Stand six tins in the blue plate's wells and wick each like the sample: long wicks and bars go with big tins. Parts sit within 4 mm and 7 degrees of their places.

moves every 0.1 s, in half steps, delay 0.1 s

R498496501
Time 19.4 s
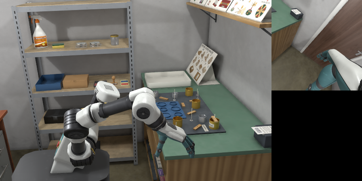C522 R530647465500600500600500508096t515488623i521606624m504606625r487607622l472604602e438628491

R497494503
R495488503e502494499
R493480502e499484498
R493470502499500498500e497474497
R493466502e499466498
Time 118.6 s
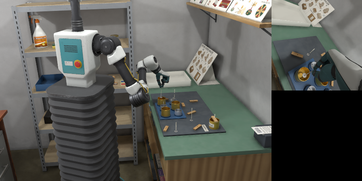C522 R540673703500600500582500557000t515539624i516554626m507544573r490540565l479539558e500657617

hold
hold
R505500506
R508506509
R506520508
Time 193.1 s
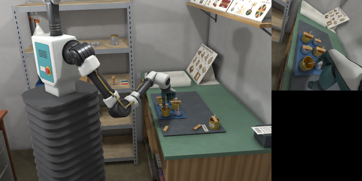C522 R542683644501600500541499591046t515504624i515588625m506544574r490540566l478539559e475654571

R486510392499494502500
R486528400
R489548411500496500500
R492566435500496500500
R497570462
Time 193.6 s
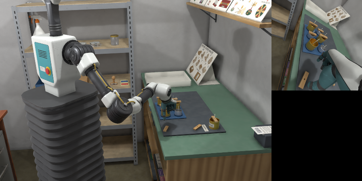C522 R540691621501600500537499593047t515504625i515589625m506544574r490540566l478539559e477640542

R499562483500498500500
R498546493500498500500
R498522499
hold
R499498502
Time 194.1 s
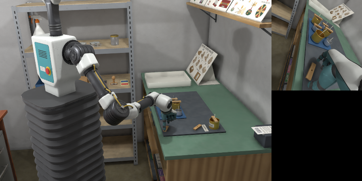C522 R540703617501600501536499593047t515504625i515589625m506544574r490540566l478539559e473643542

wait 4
R499498502
hold
hold
R499496502
hold
hold
R499508502i500498500l501500500
R499520502m500500499r500500499l501500499
R498524501t500501500r499500500l501500500
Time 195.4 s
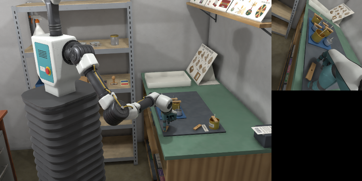C522 R540705617501600501536499593047t515504625i515588625m506544574r490540566l479539559e472643543

R497518503
R498510501i500498500r500500501
Rr500500499
Rt500502500i501500500m500500501r500500501
Ri500501500
Rr500500501
Rt500504500i500495500
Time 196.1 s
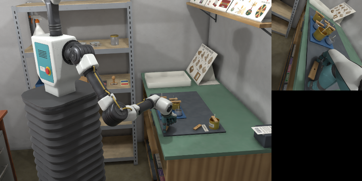C522 R540708617501600500536499593045t515506625i515587625m506544574r490540566l479539559e471646545

hold
Rt500504500i500495500
Rt500504500i500495500
Ri500495500
Rt500504500i500495500
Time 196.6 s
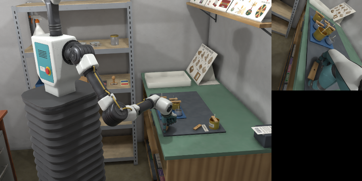C522 R540708617501600500536499593038t515509624i515580625m506544574r490540566l479539559e471646545

Rt500502500i500497500r500500499
Rt501507500i501494500m500500497r500500497l500501498
R499490502l500500497
R499474504498500501500t501508499i501493499m500500497r500500497
R500456506498504501500i500492499m500500497r500500497l501500498
R503444509500510500500t500508500m500500497r500500497l501501498
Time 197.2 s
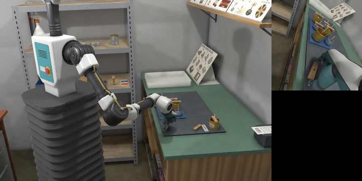C522 R540705617500600500536500593036t515510624i515579625m506544571r490540563l479539557e471645545

R508440517500520500500m500500497r500500497l501501498
R513442527500528500500
R518448537500534500500m500500497r500501498l500500498
R520458544500536500500
R525466549500536500500
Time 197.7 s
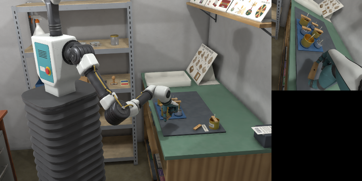C522 R544691624500600500559500581036t515510625i515579625m506544566r490541559l479540553e473647549

R528474554498538499500m500501498r500501499l500501499
R530482555499538498500
R530488555499536498500
R530492555500536500500t500508499r499501499
R529496557500536500500
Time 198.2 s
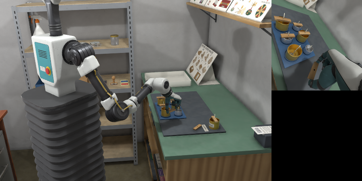C522 R551687637500600500580500560037t515510625i515579625m506545564r490541558l479541552e471656570

R529498557499536498500
R529498557499536498500
R527496556498536499500
R527496556498538499500
R526498552501536498500
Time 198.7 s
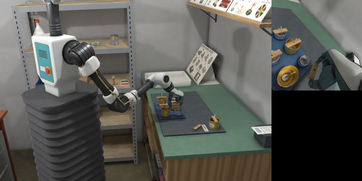C522 R560687653499600499596501528037t515510624i515579625m506545564r490542558l478541552e471655602

R524502547501532498500
R518504537499524498500
R511506526499518498500
R505506512501512498500
R501502504
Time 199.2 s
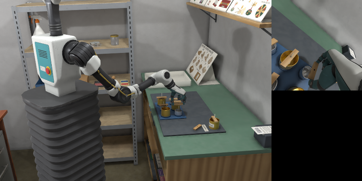C522 R564689661500600499600500508037t515510624i515579625m506545564r490542558l478541552e473650614

hold
hold
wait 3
R494496498t499508500i501492499
hold
hold
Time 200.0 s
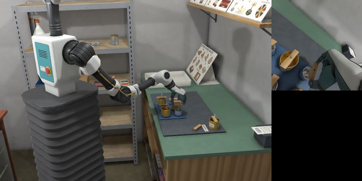C522 R564689661500600500600500507037t514510624i515578625m506545564r490542558l478541552e473649614

hold
R500500500
R502506501
R500516500
R498524499
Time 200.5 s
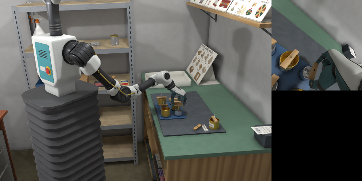C522 R565690661500600500600500507037t514510624i515578625m506545564r490542558l478541552e473649614

R496532499498500499500
R498532499
R498524501
R498514501t502508500
R498504499
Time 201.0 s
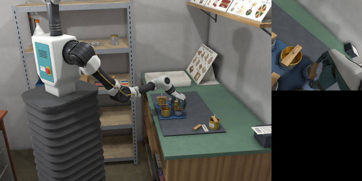C522 R565699661500600499600500507037t514510624i515578625m506545564r490542558l478541552e473649615

hold
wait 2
Rt500506500i501495500
Rt500502500i500498500
Rt500499500i500501500
Rt500497500i500503500
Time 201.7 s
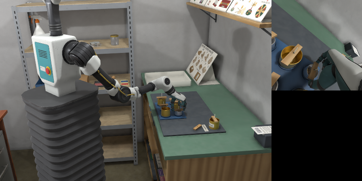C522 R565699661500600499600500507038t515509625i515579625m506545564r490542558l478541552e473649615

Rt500495500i500505500
Rt500495500i500507500m500499504r500498503l500498502
Rt500499500m500500506r501497504l501497503
Rt500502500m500500506r500499506l500499505
R498494501m500500505
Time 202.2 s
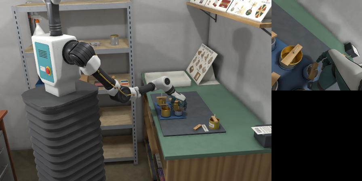C522 R565699661500600499600500507046t515504625i515587625m506544569r490540561l479538555e473649615

R498482499502500501500m500499504r500501503l500501503
R500470494502498501500m500499503r500500502
R510470474502490501500r500500502l501500502
R520478454500480500500
R530486436500472500500
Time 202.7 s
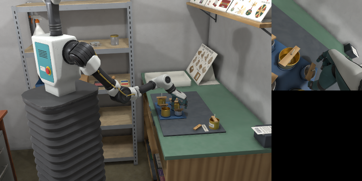C522 R566695658500600500599500512044t515506625i515587625m506543574r490540566l479539559e475650609

R534492429500466500500
R537494423500464500500
R535496423502464501500
R535498423502464501500
R535500423500464500500
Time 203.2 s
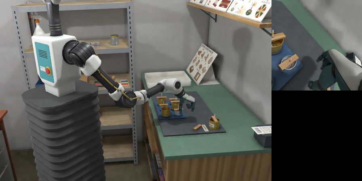C522 R575694641500600500593500538044t515506625i515587625m506543574r490540566l479539560e482649594

R535504425500466500500
R534512427500466500500
R529522438501468498500
R523528451501472498500
R511532470500478500500
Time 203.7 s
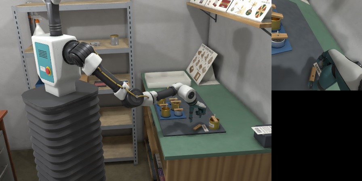C522 R585697623500600500577500564044t515506625i515587625m506543574r490540566l479539560e491642581

R504524487500486500500
R497514497500492500500
hold
hold
hold
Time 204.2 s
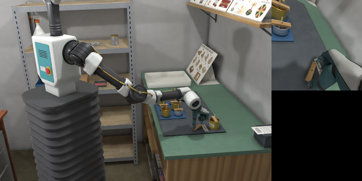C522 R587703619500600500568500573044t515506625i515587625m506543574r490540566l479539560e495637583

R498506499t500494500i500506500
R498518499
R496520501
R496514501
R496506499
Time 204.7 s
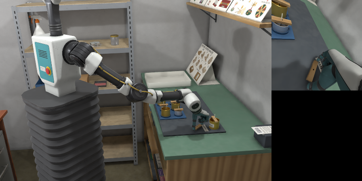C522 R587707618500600500569500573052t515501625i515593625m506543574r490540566l479539560e496636586

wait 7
Rt500504500i500495500
hold
Rt500504500i500495500
Rt500504500i500495500
Rt500504500i500495500
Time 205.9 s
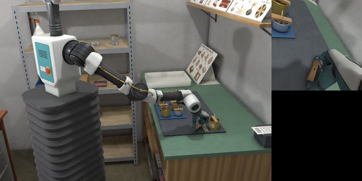C522 R587708618500600500569500573047t515504625i515589625m506543574r490540566l479539560e497636587

Rt501500500i500498500
Rt500504500i500494500m500500499r500500499l500500499
Rt500507500i500492500m500500497r500500497l500500497
R496486499t500508500
R494472500501500498500t500508500i501492500m500500497r500500497l501500497
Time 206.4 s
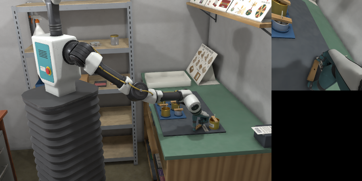C522 R587708618500600500569500573045t515505624i515587625m506543573r490540565l479539558e497636587

R493450502501502498500m500500497r500500497
R488434505500504500500m500500497l501501498
R479418515500512500500m500500497r500500497l500500498
R467414528500522500500
R452418542500530500500m500500497r500501498l500501498
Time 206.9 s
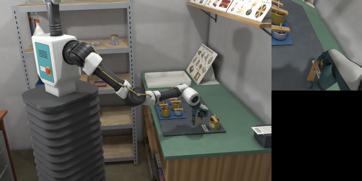C522 R586696619501600500571500570044t515506624i515587625m506544568r490540561l479540555e493640578

R442432554500532500500
R431450563500532500500
R427468570500534500500t501508500m500501499r500501499l500501499
R422482573501534502500
R421492575501532502500
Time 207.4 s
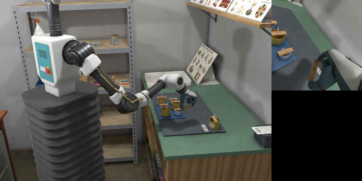C522 R569681635501600500589499545044t515506624i515587625m506544564r490542558l478541552e480652582

R421496575500532500500
R421496575500532500500
R425498569499530502500
R434500562498528501500
R447504551498522499500
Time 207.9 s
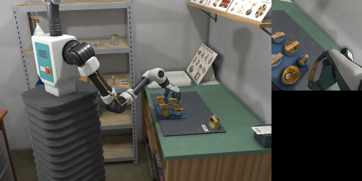C522 R549680653500600501598499518045t515506624i515587625m506544564r490542558l478542552e462658605

R462508537500516500500
R477508520500510500500
R489504507
hold
hold
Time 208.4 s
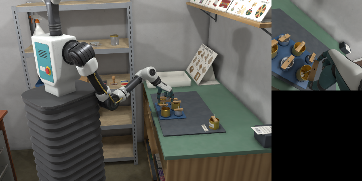C522 R543682659501600500600499507045t515506624i515587625m506544564r490542558l478542552e457658611

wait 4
R498498501
hold
hold
hold
R498490487
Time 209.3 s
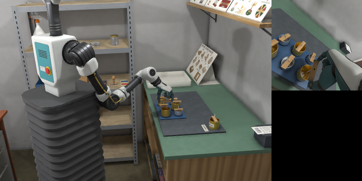C522 R543683660501600500600499507045t515506624i515587625m506544564r490542558l478542552e457658611

R498484470499500502500
R501486448
R504492430
R503504411
R505518406
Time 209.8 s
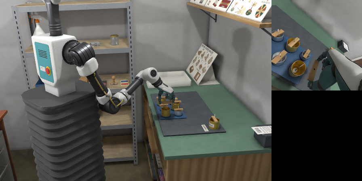C522 R544681648500600500600500507045t515506624i515587625m506544564r490542558l478542552e459660603

R503548420
R503570442
R500582466
R499576483
R497560495
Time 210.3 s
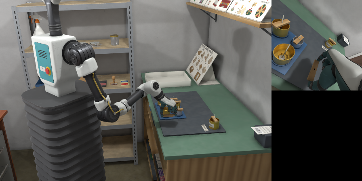C522 R545698632500600500600500507045t515506624i515587625m506544564r490542558l478542552e457663581

R497542497
R498522499
hold
hold
hold
hold
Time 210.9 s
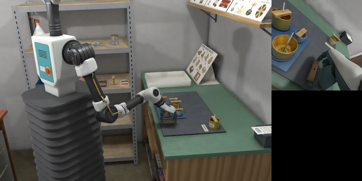C522 R545705631500600500600500507045t515506624i515587625m506544564r490542558l478542552e456663581

R498500499
R498506499
R498512499
R498512501
R498510501
R498506501
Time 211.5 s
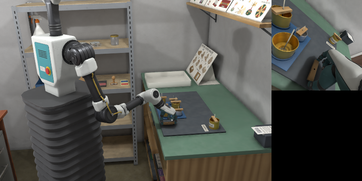C522 R545708631500600500600500507045t515506624i515587625m506544564r490542558l478542552e455663581

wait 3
Rt500504500i500496500
Rt500501500i500499500
Rt500498500i500502500
Rt500496500i500504500
Rt500495500i500506500m500499502r500500502l500499502
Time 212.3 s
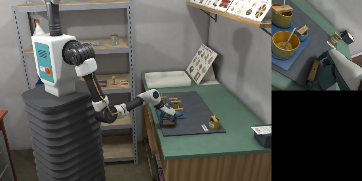C522 R545708631500600500600500507047t515504624i515588625m506544564r490542558l478542552e455663582

Rm500499506r500499504l500498504
Rt500499500i500502500m500500506l500500503
Rm500500506r500500504l500500503
R498490499m500500504
R498474499m500500503r500500502l500500502
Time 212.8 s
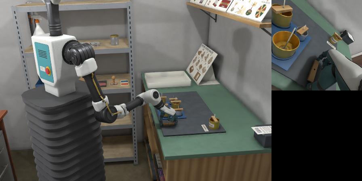C522 R545708631500600500600500507053t515501624i515593625m506544571r490541562l478541556e455663582

R499452504r500500502
R498430508500496500500l500500501
R499414516500490500500r500499501
R499404531500480500500r500499501l501498502
R498414556500472500500
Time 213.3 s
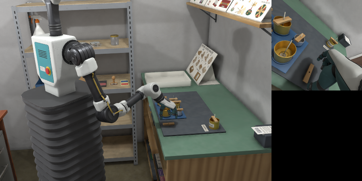C522 R545693633500600500599500512053t515501624i515593625m506544574r490541565l478540558e459662582

R498440583500470500500l501499501
R498466598500470500500
R497486593500474500500
R497494579500480500500
R498496556500486500500
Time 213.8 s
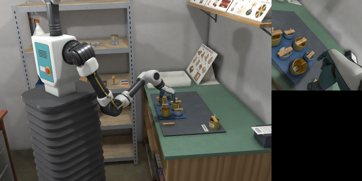C522 R544682654500600500593500536053t515501624i515593625m506544574r490540566l479539560e461660601

R498496535500490500500
hold
R497498503
hold
hold
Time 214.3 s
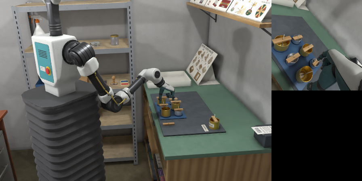C522 R545682660500600500591501542053t515501624i515593625m506544574r490540566l479539560e462659605

R498502499t500512500i500487500
R498508499
R498510499t500511500i500488500
R498504499t500510500i500488500
R496502499t500509500i500488500
R496502499t500509500i500488500
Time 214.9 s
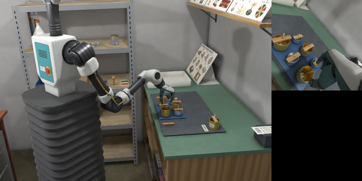C522 R545684660500600500591500542031t515515625i515577625m506544574r490540566l479539560e461659604

R498504499t500509500i500489500
R498504501t500510500i500495500
R498504501t500507500i500497500
R498504501t501504499i501494499m500500499r500500499l500500499
R498504499t500504500i500498500m500500501r499500500l500501500
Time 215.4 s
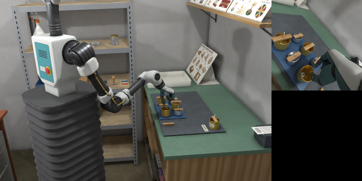C522 R545686660500600500591501541009t515529625i515563625m507544574r490540566l479539560e461659604

R496502499t500503499i500497499m499500500l500500499
Rt500502500i500501500m500500501r500500501l500500501
hold
hold
R498498501t500504500i500497500
hold
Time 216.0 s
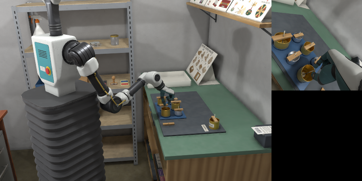C522 R545687660500600500591500541004t515533624i516560625m507544574r490540566l479539560e461659604

Rt500504500i500497500
Rt499504500i500497500
R498496499i500497500
Rt500504500i501497500
Rt500504500i500496500
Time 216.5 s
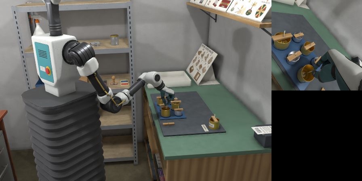C522 R545687660500600500591500541000t515539624i516555625m507544574r490540566l479539560e461659604

Rt500501500i500499500
R498494499m500500499r500500499l500500499
R498490499i500500499r500500498
R496488501t500502499i500498499m500500498l500500498
R493488502i500498500
